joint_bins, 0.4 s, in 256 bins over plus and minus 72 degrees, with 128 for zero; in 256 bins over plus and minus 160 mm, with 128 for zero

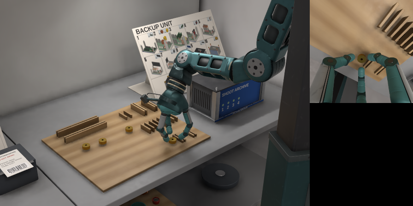R joints -38 8 75 40 -83 87, 304 264 43, 0 0 -100, 58 -81 0, 38, tips 0 -28 153, 23 14 153, -24 14 153. Torso joints 839. Base. Camera -926 557 816, 87 -17 -46, -19 -98 -1

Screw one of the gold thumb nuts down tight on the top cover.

128 129 120 129 133 123 47 128 132 127 124 125 126 132 126 126 128 128 128 128
